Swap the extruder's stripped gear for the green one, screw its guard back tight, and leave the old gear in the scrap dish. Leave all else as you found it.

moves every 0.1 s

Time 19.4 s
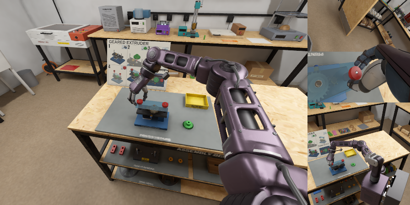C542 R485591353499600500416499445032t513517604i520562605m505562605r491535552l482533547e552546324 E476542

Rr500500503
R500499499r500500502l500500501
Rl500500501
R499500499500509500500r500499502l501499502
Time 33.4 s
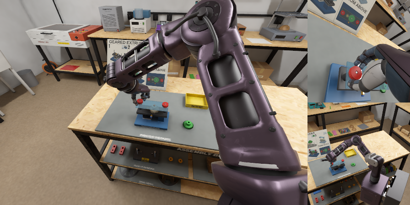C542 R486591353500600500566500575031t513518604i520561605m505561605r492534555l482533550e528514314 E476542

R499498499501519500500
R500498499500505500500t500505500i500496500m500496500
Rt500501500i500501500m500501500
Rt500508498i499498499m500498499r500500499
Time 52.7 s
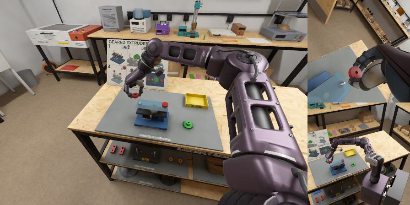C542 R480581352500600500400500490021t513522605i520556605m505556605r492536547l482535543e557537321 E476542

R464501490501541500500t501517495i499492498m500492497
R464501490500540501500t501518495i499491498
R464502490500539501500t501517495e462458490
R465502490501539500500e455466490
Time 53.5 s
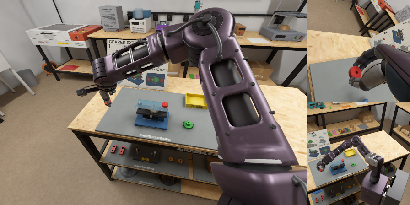C542 R452587345500600499458501591021t513522604i520556605m505556605r492536547l482535543e525518316 E476542

R492544497501538500500e458529504
R497549498501524500500
R500547499501512499500
R500539499t501515496i498492498e492533508
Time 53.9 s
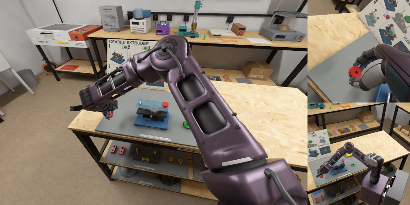C542 R450607345500600500497500600021t513522604i520556605m505556605r492536547l482535543e512531318 E476542

R500530498t501511497i499494498m501494498
R500520499
R500511499t500507498i500496499m500497499
Rt500502500i500499500m499499500
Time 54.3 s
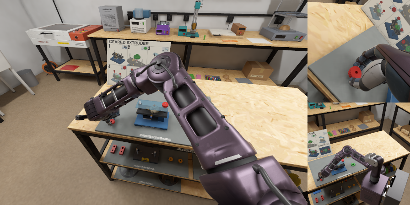C542 R450617345500600500497500600022t513521604i520556605m506556605r492536547l482535543e510539320 E476542

Rt500499500i500502500m499502500
Rt500497500i500504500m499504500
Rt500493500i500508500m500508500r500499501l500500501
Rt500490500i500511500m500511500r500498503
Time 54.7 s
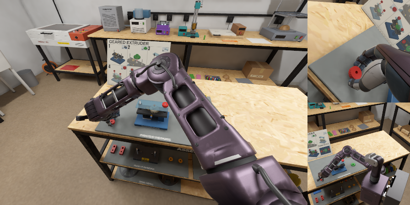C542 R450617345500600500497500600029t513518604i520560605m504560605r492536547l482535543e510539320 E476542

Rt500492500i500507500m501508500r500499505l500498504
Rt500496500r500499504l500499503
Rl501499505
R500495498t500498500i500502500m500502500r500500502
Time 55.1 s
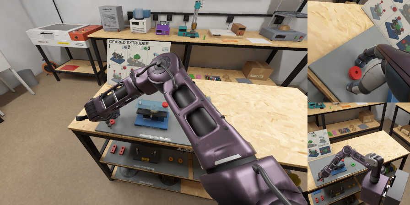C542 R450617345500600500497500600044t512511605i520567605m505568605r492534552l482533547e510539320 E476542

R500485498r500500502l501499503
R499474499500501500500l500500501
R499463499500502500500r500500502l500500501
R500454499500503500500e505472493
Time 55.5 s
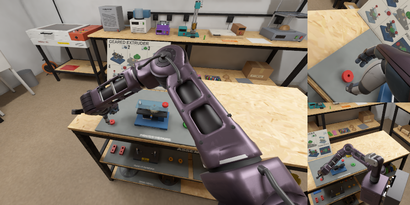C542 R450606345500600500498500600048t512509605i520569605m505569605r492534554l482533549e513533319 E476542

R500447499500504500500r500500502e506469491
R505446499500505500500e507464487
R520453500500507500500e516463487
R536464501500509500500e526464487
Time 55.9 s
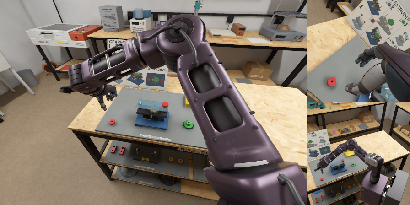C542 R454584345500600500506500600048t512509605i520569605m505569605r492534556l482533550e518518314 E476542

R550482501500510500500e534471490
R557495502500510499500e536477491
R559500502500511499500e540484493
R559500502500511499500e544492495
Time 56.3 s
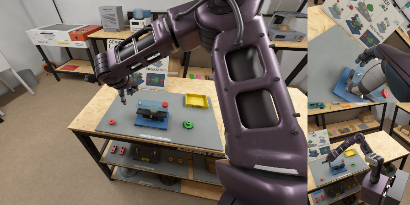C542 R477580346499600500522500598048t512509605i520569605m505569605r492534556l482533550e534508310 E476542

R560501502500511499500e546497495
R559501502500510499500e546500494
R554500502500509499500e543502492
R546501502500509499500
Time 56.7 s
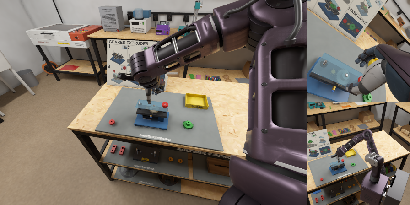C542 R502580348499600501536500593048t512509605i520569605m505569605r492534556l482533550e553507307 E476542

R536503501500507499500
R524503500499504499500
R511502500500502499500
hold
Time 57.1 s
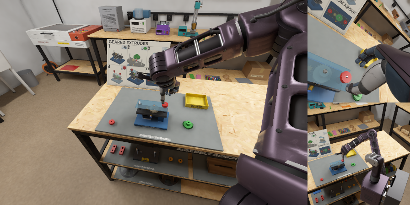C542 R514581348500600500543500590048t512509605i520569605m505569605r492534556l482533550e562509306 E476542

hold
hold
hold
hold
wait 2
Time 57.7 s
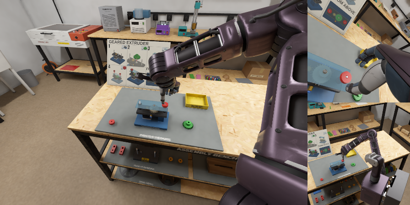C542 R514581348500600500543499590048t512509605i520569605m505569605r492534556l482533550e562509306 E476542

R499511500500511500500t500505500i500495500m500495500
R499521499500522500500
R498523500500521500500t500505500i500495500m500495500e476505512
R498519499500515500500t500504500i500498500
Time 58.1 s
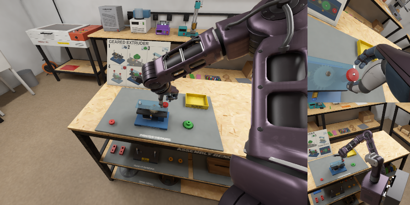C542 R514589348500600500564500576038t513514605i520564605m505564605r492534556l482533550e555511310 E476542

R500510499500508500500t501512498i499494499m500494498r500500498l500500499
R500502499t500509500i500490500m500495500r499500500l500499500
Rt500504500i500496500
Rt500497501i500497501m500497501r500500501l500500501
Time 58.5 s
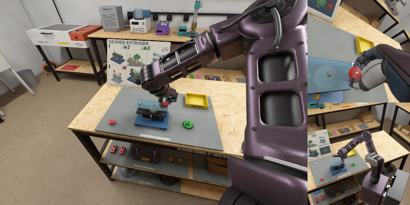C542 R514591348500600500568500573027t513519605i520558606m505558605r491534556l482533550e552512311 E476542

Ri500501500m500496500
Rt500501500m500497500
Rt501514497i499494498m500495498r500500499l500500499
Rt502525492i499489497m500491496r500500497l501500498
Rt502529489i498486496m500488495
Rl501500498
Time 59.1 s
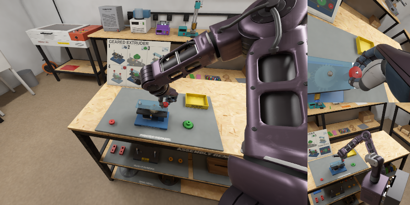C542 R514591348500600500568500574021t513522604i520556605m505556605r492534553l483533548e553512311 E476542

Ri498487496m499487495r500500498l501500498
Rr500500498
Rr500500498l500500498
Rm500488495r500500498l500500498
R500499499500496500500
R500500499500477500500r500500498l500500498
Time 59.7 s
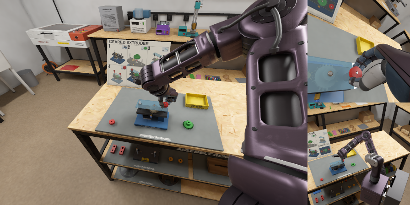C542 R514591348500600500566500575020t513522604i519555605m505556605r492533550l482533545e553512311 E476542

R500500499500456500500
R500500499500445501500e562528490
R499500499500444501500r500501499l500501499e570553491
R499500499500444500500e563563488
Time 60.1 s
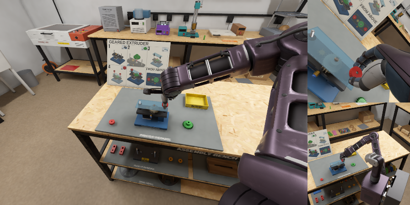C542 R513591348500600499498501600020t513523604i519555605m505556605r492534549l482533544e576524308 E476542

R500500499500445500500e547554484
R500499499501447500500
R500499500501451501500i499486496r499501499l500501499
R500500500500453501500e508518497
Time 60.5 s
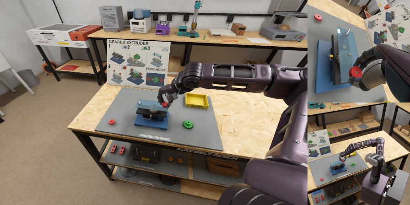C542 R514591348501600500428500569020t514523604i520556605m505556605r492535548l482534543e590540302 E476542

R500500500499453501500
R499500500499452501500t501525490r500501499
R499500500500449500500t501524491i497487495m500488495
R499500500500446500500
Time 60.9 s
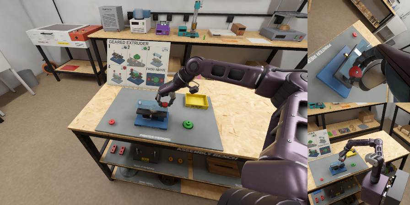C542 R514591349501600501400501502020t514523604i521556605m505556605r491536547l482535543e586544307 E476542

R499500499499444500500t500523492i498487496m500489496e465499526
R499499499499450501500t500515496i499491498m499492498
R499499499499471501500t500504499i500498500m500498499e477496514
R499499499499490500500t500499500i500502500m500501500
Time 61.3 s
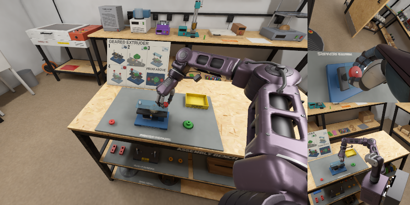C542 R514591348499600500420499441021t514522604i521556605m505556605r492536547l482535543e574543315 E476542

Rt500497500i500504500m500504500
R499500499500507499500t500496500i500505500m500505500
R499500499500529499500
R500499498500548500500t500497500i500501500m500501500r500499501l500500501e534498477
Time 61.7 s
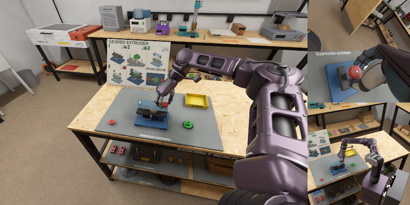C542 R514591349501600500411500455030t514519604i521561605m505561605r492536547l482535543e577543313 E476542

R500499498501556500500t499498500
R499498498501555500500r500499505l500499503
R498498498500551501500i499500500m500501500r500499504l501497504
R498499498500546501500m500501500l501498505
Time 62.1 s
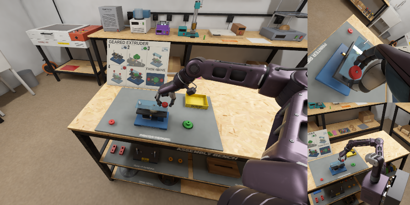C542 R514591349501600500406501533032t513517604i520561605m505561605r492534551l482534545e589542304 E476542

R498500499500545501500r500500502e507503494
R499500499500546501500r500500502e501508501
R499500500501549500500l500500501
R499499500501552500500r500500502l500500501
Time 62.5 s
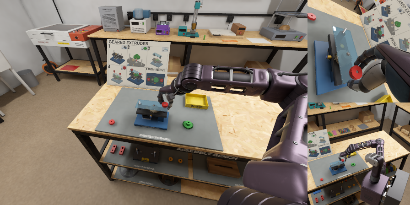C542 R514591348500600500449500586032t513517604i520561605m505562605r492534553l482532549e589543304 E476542

R498499500500555500500l500500501e468478521
R497500499499557500500r500500502e454457521
R498499500500556499500e440439515
R501498500500557498500e430437507
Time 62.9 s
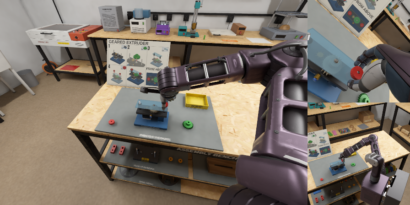C542 R513591348499600499529501596032t513517604i520561605m505562605r492534555l482532550e570526312 E476542

R502498500501548498500t499505500i500495500m500495500e438453500
R501498500501528498500e462474497
Ri500495500m500495500
Rt500501500i500499500m500499500
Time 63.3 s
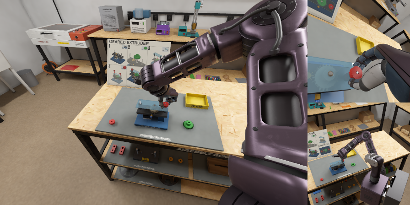C542 R514591348500600500568500574025t512520605i520557606m505558605r492534555l482532550e554513312 E476542

R500499499500500500500t501510498i500495499m500496499r500500499
Rt502521493i499491497m500492496r500500497l501500498
Rt503528490i498487496m500488495
R500499499500491500500i498488496
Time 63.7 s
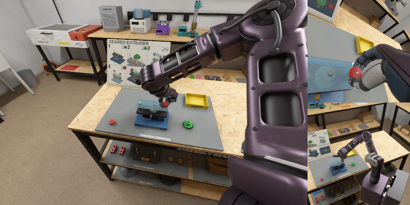C542 R514591348500600500568500574021t513522604i520556605m505556604r492534553l483533548e553513312 E476542

R500499500500470500500t502527490i498486496m499487496r500500498l501500498e525500492
R500499499500452500500r500500498
R499499498500444500500t502525491i499489497m499490496r500500498l500500498e563534490
R499500499500443500500t501521493i499490497m500491496r500500498l500500498e569559491
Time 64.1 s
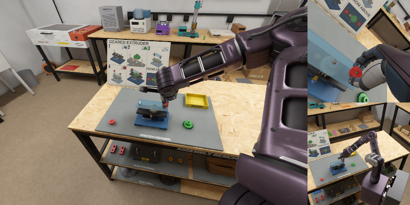C542 R514591348500600500513500599020t513523604i520556605m504556605r492534551l483533546e571519308 E476542

R500500499500444501500t500515495i499492497m501493497r500500498e560563486
R500499499500446500500t500511497i499495498m501496498r500500498l500501498e541546484
R500499499501448500500t499509498i499495499m500496499r500501498
R499499500501452501500t499511497i499494498m500495498e514520492
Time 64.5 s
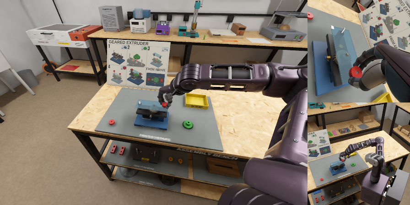C542 R514591348501600500437501577022t514522604i520556605m505557605r492534549l482533544e589539303 E476542

R500499500500453501500t500517495i499490498m500492497l500501499
R500499500499453501500t500518494m500491497r499501499
R499500500499451501500t500520493i498488497m500490496
R499500500500447500500l500501500
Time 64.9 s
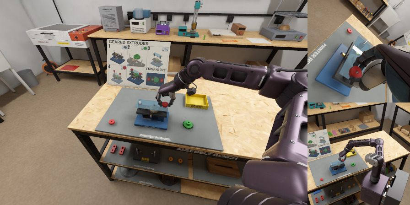C542 R514591348500600500401500517021t514523604i520556606m506557605r491535548l482534543e588543305 E476542

R499499500500445500500t499518494i498489496r500501499
R499499499499443500500t499516495i499489497m499491497
R498499499499456501500t499508498i499495499m500495499e468498521
R498499499499478501500t501500500i500500501m500499500r500499500
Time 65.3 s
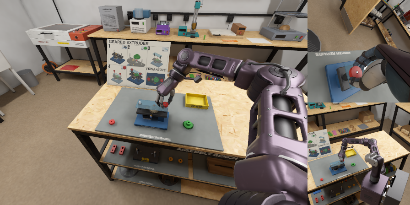C542 R514591348499600500417500444021t513523604i520556606m505557605r491536547l482535543e575544314 E476542

R499499499500506499500t500498500i499502500m500502500l500499500
R499500499500535499500t500496500i500504500m500504500e524497484
R500500499500551500500i500504500m500504500
R500499498500555500500i500503500
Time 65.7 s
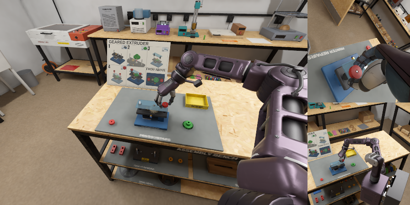C542 R514591349500600500402500480029t514519604i520561606m506560605r491535547l481534543e583543309 E476542

R499498498500554500500t500498500r500500501l501500501e525497478
R498498498500549501500t499499500i500501499r500499503l501498502
R498499498500545501500t499499500r500499506l501499504
R498500498500545501500e505505496
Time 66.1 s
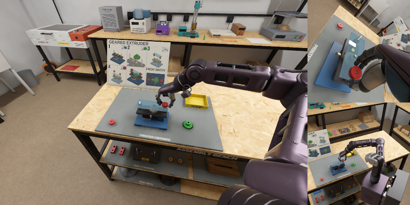C542 R514591348500600500415500553032t513518604i520562605m506562605r492534550l482533545e590541303 E476542

R499500499500546500500l500500502e497507504
R499500500500550500500i500499500r500500503l500500501
R498499500500553500500r500500502l500500501
R498499500500556500500l500500501e465474522
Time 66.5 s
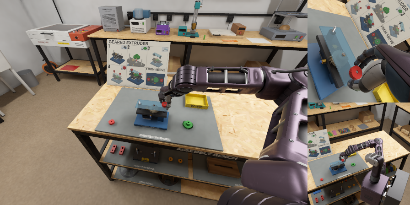C542 R514591348500600499473501596032t513517604i520562605m506562605r492534554l482533548e585541307 E476542

R498500500500556499500r500500501l500500501e450451520
R499500500500556498500l500500501e436435512
R501498500501557498500t500501500i500499500m500498500l500500502e428438504
R501497500501543498500t500505500i500495500m500494500e444459499
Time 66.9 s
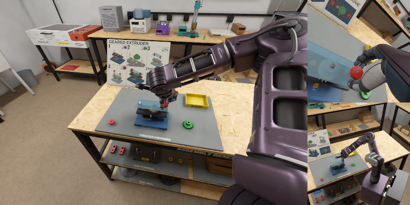C542 R514591348499600500554501584031t513518604i520561605m506561605r492534555l482533549e560518312 E476542

R501498500500520499500e472481497
Ri500495500
Ri500499500m500498499
R499499499t501514496i499496498m499495497r500500498l501500499
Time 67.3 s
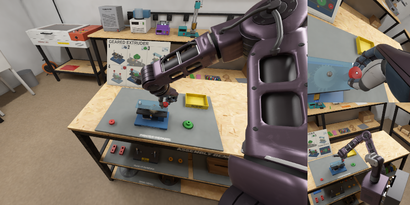C542 R514591348500600500568500574024t513520605i520556605m506557606r492534555l482533550e553513311 E476542

Rt501524492i498491497m499490496l501500498
Rt502528489i498488496m499488495r500500497
R500499499501486500500i499488496m500487495l501500498
R500498499500463500500i499488496r500500498l501500498e532502491
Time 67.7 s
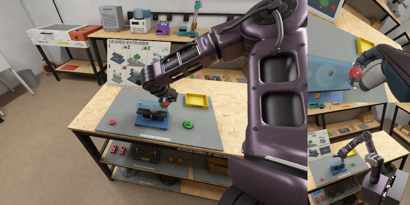C542 R514591348500600500561500579020t513523604i520556604m505556605r492534553l482533548e556513311 E476542

R500499499500448500500r500500498e553516489
R499499499500444500500i498488497r500500498l500500498e567542490
R499499499500444501500t501525491i498489497m499488496r500500498l500500498e567560488
R499499499500444501500t501523492m499488496r500500498e554559485
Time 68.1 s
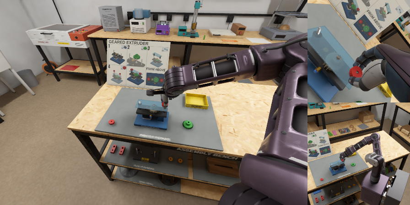C542 R513591348500600499485501599020t514523604i520556605m505556605r492533551l482533546e580528307 E476542

R500499499501446500500t500521492i498490497m500489496r500500498l500500498
R500499500501451500500t500518494i499491498m500491497r500501498
R499499500500454501500t499515495i499493498m500493497l500501499e510518495
R500499500500454501500t499514496
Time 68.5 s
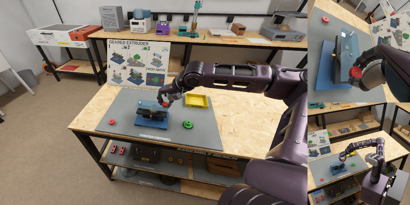C542 R514591348501600500421501561021t514523604i520556605m505556605r492534548l482533544e590541303 E476542

R500499500500453501500i499494498r500501499
R499499500499450500500i499492498l500501499
R499499500499446500500t499518494i499490497m500490496
R498499500499444501500t499522492i498487496m500488495r499501499
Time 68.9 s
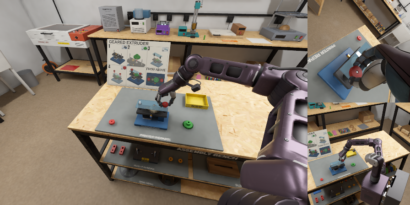C542 R514591348501600500401501490021t514523604i520557605m505557605r492535547l482534543e585543308 E476542

R498499499499446501500t499520493i498489497m500489496e463499526
R498499499500463500500t500508498i499495499m500495499r500501500
Rt500499500i500501500m500501500r501499500
R499499499500515499500t500497500i500503500m500503500e509497494
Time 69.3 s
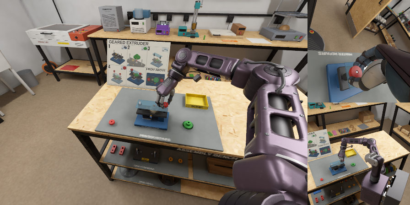C542 R514591348499600501420500441022t515522604i520557605m505557605r492536547l482535543e574544315 E476542

R499499499499541499500t499496500i500505500m500505500
R500499498500553500500e534497475
R500499498500556500500i500502500m500502500r500500501l500500501
R498499498500552501500t499498500l500500502
